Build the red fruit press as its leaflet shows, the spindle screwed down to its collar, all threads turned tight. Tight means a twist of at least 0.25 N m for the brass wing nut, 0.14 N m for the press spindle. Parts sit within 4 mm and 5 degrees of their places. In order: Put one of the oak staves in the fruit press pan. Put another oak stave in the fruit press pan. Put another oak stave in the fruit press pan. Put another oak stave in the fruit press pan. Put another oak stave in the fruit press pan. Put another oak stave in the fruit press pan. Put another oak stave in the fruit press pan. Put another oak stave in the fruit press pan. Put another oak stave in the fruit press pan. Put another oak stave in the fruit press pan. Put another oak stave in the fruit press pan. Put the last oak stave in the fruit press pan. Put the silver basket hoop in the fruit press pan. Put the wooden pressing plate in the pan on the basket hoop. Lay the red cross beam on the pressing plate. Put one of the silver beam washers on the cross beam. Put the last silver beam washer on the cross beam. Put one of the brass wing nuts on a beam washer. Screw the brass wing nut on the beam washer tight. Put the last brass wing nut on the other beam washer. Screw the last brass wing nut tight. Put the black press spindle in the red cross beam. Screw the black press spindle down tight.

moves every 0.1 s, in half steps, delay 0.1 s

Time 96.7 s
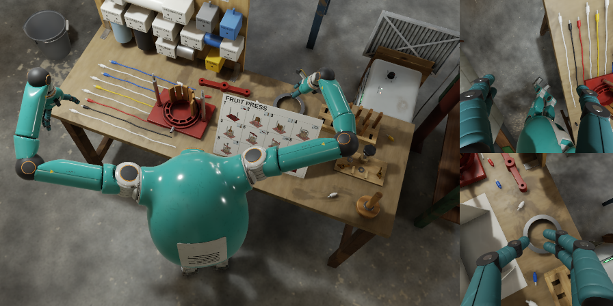C563 R586893521469589534570497572022t500480645i512519646m488519646e610838427 L348864471500600501566500575126t500575645i512426647m488426647e341839404

R598500478508536508500
R598500478508536508500
R600500478510536506500e497502458
R598500476510536504500
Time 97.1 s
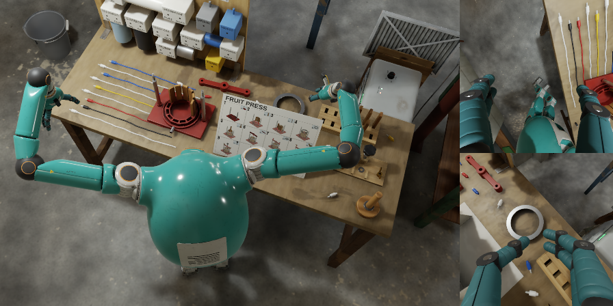C563 R611892515475584549588499547022t500480645i512519646m488519646e609836413 L348864471500600501566499575126t500575645i512426647m488426647e341838404

R598500476510536504500
R598500476510536504500
R596500476512536504500
R598502476512536502500
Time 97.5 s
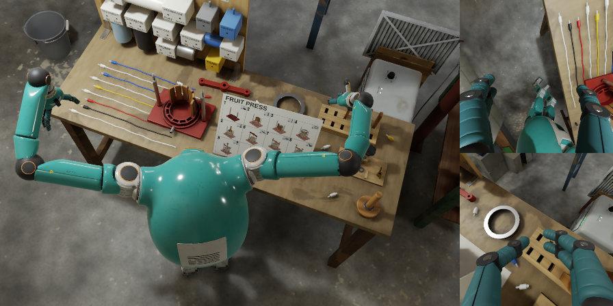C563 R633892510488579561598499521022t500480645i512519646m488519646e609836407 L348864471500600501566499575126t500575645i512426647m488426647e341838404

R598502476512536502500
R598504474512536500500
R596506474512536500500
R596508476512536500500
